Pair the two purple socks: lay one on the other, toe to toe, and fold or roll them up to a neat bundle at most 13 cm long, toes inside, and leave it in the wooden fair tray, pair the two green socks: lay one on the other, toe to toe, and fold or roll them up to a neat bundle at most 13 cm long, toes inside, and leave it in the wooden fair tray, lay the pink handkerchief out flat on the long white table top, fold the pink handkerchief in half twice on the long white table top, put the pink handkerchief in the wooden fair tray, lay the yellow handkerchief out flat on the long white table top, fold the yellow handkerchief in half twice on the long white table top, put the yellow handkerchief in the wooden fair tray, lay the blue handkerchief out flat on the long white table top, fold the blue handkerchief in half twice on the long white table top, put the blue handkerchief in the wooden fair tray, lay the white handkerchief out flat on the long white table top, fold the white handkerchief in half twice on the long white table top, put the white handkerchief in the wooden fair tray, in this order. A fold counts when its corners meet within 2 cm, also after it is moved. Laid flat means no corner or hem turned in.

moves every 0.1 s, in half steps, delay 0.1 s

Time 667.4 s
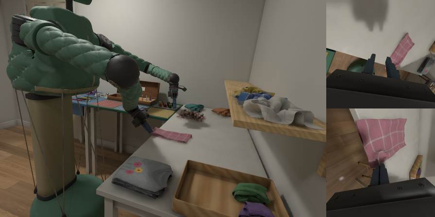C515 R491603501568566468560425473002e463508408 L528575556510591459497459409030e460511688

hold
hold
hold
R501494498501498498510
R504492498
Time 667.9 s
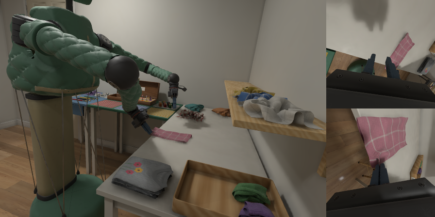C515 R490604501568566468560425473002e463509408 L528575556510591459497459409030e460511688

R504490498
R501490498500500500513
R496490499
R493490499500500500504
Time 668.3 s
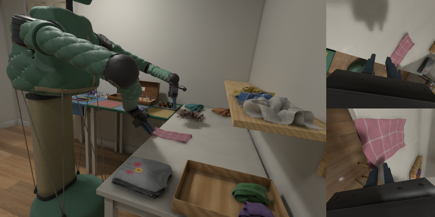C515 R491602501569566469560425473016e463507407 L528575556510591459497459409030e460511688

R489490501
R483490502500500500504
R480492502
R482494503498502499508
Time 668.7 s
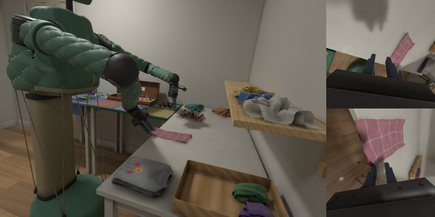C515 R489601501569566469560425473024e463507407 L528575556510591459497459409030e460511688

R482496506
R483498512501500498508
R483498515
R486498514
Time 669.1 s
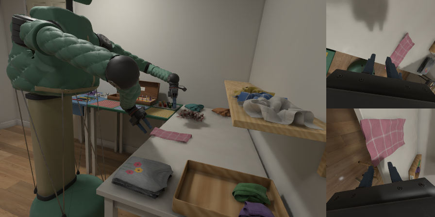C515 R486600503569565469559424473040e464509409 L528575556510591459497459409030e460511688

R490498510
hold
R498498499
hold
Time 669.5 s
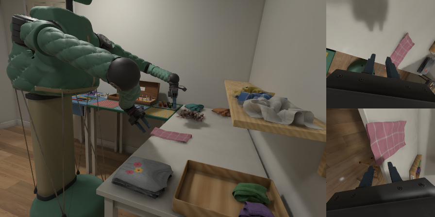C515 R484601505569565469559424473040e464510410 L528575556510591459497459409030e460511688

hold
hold
R497504500 L485502493493492505503
R499510502499500502503 L472508487488484511504
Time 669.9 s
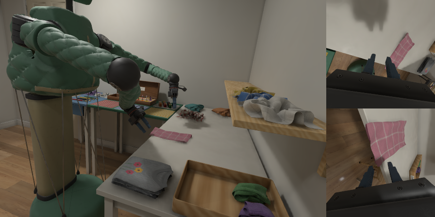C515 R485601505569565469559424473040e464510410 L527576556510590458500457409031e459511688

R500512503 L464512484486480514500
R500510503 L461514481483480515500
R499510502 L462514480483480515500
R500510500 L459516477483480515503
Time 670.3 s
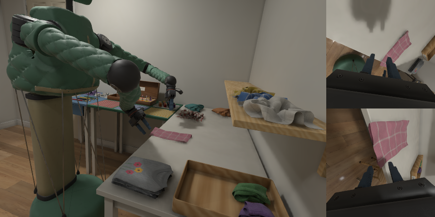C515 R485604505569566468560425473043e464512412 L520579552507586449518448416034e456512690

R503510500 L458518476480482512500
R503510500 L455522474477484510500
R504508498500500500503 L453524472477484510500
R507506498 L453526470478484508503
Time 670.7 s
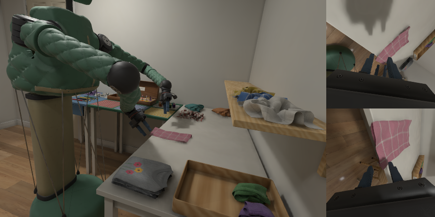C515 R486606505569566468560425473043e464513412 L511584547508577437532438428037e452513692

R511506496 L454526465475482508500
R512504494e503496503 L453526462475482508500
R519502492e503492500 L453522457478484505500
R525500492500500500496e503490497 L455520451480484502504
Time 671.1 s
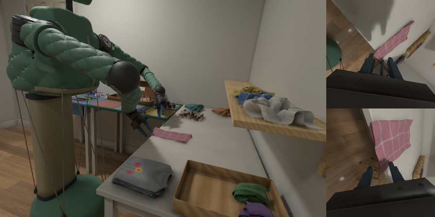C515 R489608505568566468560425473046e464512412 L502590540512566426544430444040e449519692

R524498489e501490496 L459518452479484501500
R519496492500500500484 L464518458479486501500
R511492496 L473516470487490500500
R501490498501500498488 L479518481
